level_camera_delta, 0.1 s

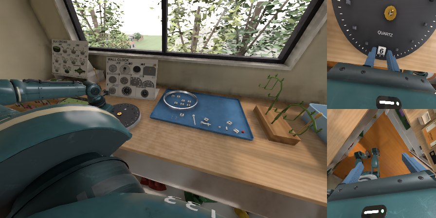R 447 86 -81, 0 100 0, 71 0 -71, 110. L -304 436 445, 3 100 8, 94 0 -34, 30. Base. Head 45 38. Camera 490, 0 62 79, 100 0 0

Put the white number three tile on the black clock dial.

R500500500 L500474500 B500500500
